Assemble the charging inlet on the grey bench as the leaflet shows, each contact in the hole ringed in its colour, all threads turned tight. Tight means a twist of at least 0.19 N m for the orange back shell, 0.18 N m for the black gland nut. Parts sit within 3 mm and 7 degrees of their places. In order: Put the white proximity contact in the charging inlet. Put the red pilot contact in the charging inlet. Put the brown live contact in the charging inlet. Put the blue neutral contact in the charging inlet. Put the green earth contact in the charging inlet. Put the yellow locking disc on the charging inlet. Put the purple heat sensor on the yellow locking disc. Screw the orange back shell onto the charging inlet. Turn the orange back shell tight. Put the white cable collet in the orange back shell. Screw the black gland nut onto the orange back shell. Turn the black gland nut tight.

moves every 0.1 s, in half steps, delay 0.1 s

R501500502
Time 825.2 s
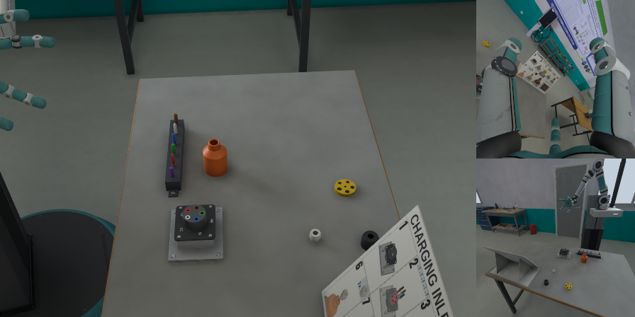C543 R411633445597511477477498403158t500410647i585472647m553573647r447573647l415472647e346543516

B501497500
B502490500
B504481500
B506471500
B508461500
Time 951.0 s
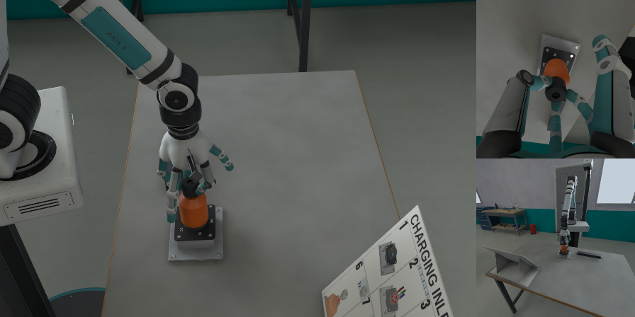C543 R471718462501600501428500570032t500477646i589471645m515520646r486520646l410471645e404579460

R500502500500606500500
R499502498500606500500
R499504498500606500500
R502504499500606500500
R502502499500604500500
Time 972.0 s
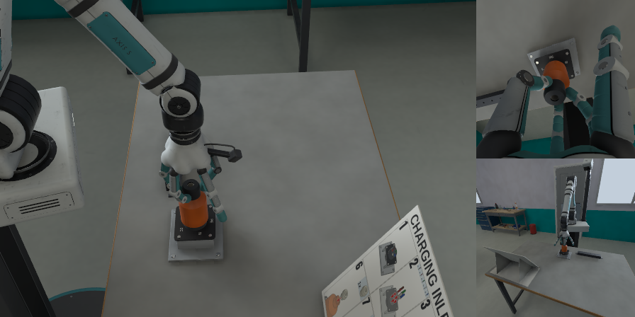C543 R472721462500600501406500465032t500477645i600468640m517516646r490524646l411471645e407579460

hold
R498498501500500500500t501517491m482496493r501477490
hold
Rt501517491r500476490
R498498501
Rt501512494m488496496r501482493
R499498503500502500500t500504498m497499499r500495498
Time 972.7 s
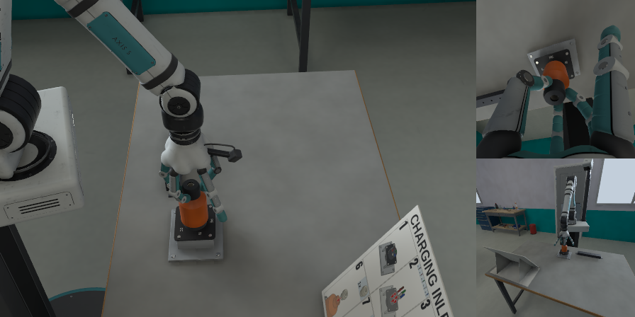C543 R472721461500600501407500464032t500477645i600468640m516517646r490524646l411471645e407579460

R497498503t500499500m501500500r500501500
hold
Rt500499500m499501500r499500500
Rm499501500r499500500
Rt500497499m500503499r498502499
Rm500503499r498502500
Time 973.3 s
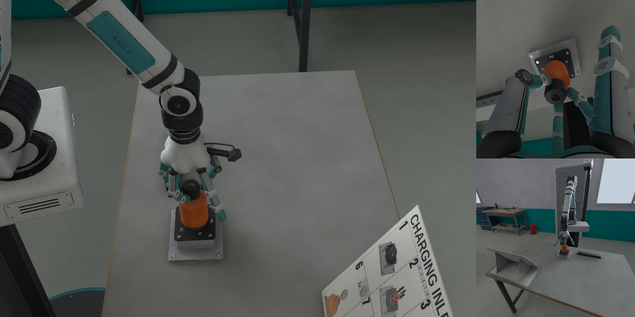C543 R472721462500600501406500465037t500475646i600468640m519518647r489525646l411471645e407579460

hold
R499496498i501500499l498499499
R499484498t500499501i506498495m500502500r498499500l489496494
R500468500t500499501i507498495m500503501r497498500l484495491
R501446502499498498500t500498501i509497493m499503501r496498500l485495490
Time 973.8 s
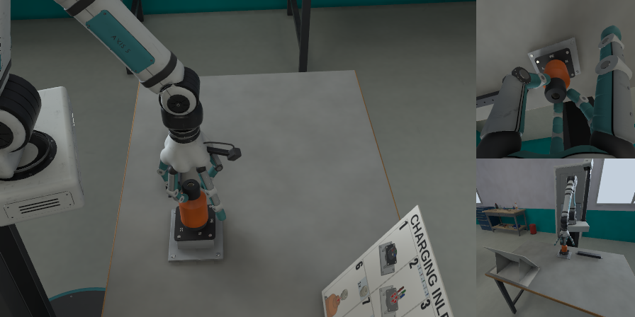C543 R472719462500600501406500465042t500472645i601468639m518521646r487527646l408470643e406579460

R502432506499492498500t500496501i508497493m501504501r496501500l488496491
R509432516501476496500t500493500i506498495m503506500r495504500l491497493
R522440529499458492500t500491500m505508500r494507500l494498495
R529450539498444488500t500489500i503499497m506509500r493508500l497499497
R534458546498436486500t500489500m507510500r492509500
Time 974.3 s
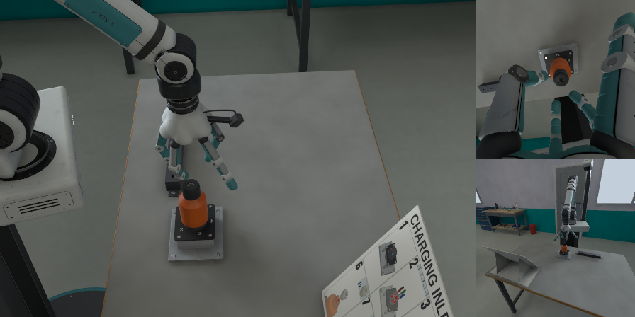C543 R474703466504600500414504449054t500465646i611464631m521528646r480529646l389464630e392578460

R537464549497434484500t500489500m507510500r492509500
R537468549497434484500t500490500m507509500r493509500
R534470548497436484500
R534474548495436483500
R537476549492436482500
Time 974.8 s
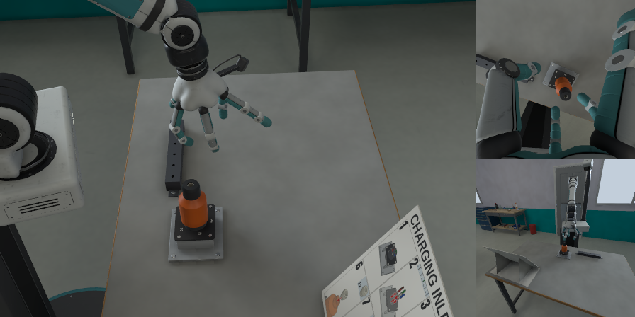C543 R484694479517598503460510409087t500449646i613463629m530541647r470541646l388463629e389578460

R537478549492436482500
R536482547492438482500
R531484545493444483500
R523488533494460487500
R514492519497476490500
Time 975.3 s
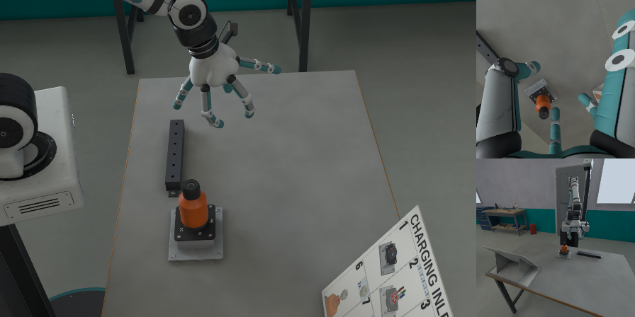C543 R494688493530595509519504402089t500448646i613463629m531542647r469542646l388463629e391578460

R506498506499488496500
hold
hold
hold
hold
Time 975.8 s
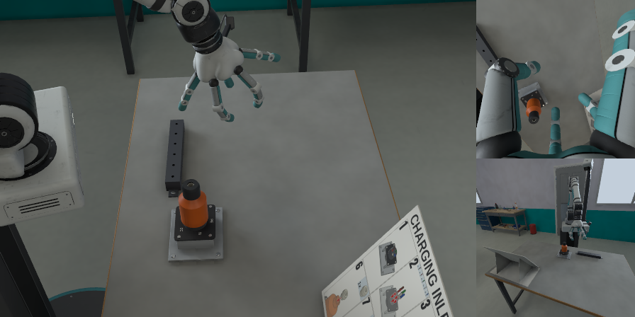C543 R496688496532594511530501405089t500448646i613463629m531542647r469542646l388463629e393578461

hold
R499498496
hold
hold
hold
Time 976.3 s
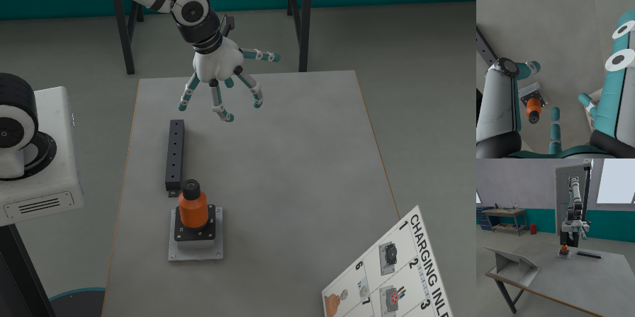C543 R496688496532594511530501405089t500448646i613463629m531542647r469542646l388463629e392578461

hold
